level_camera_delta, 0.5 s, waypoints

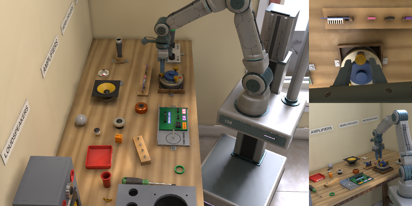R 38 1044 1506, -1 100 1, 0 -1 100, 35. Base. Camera 1153, 0 64 76, 100 0 0

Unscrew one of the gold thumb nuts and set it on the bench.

R501522499500500500500 B500500500
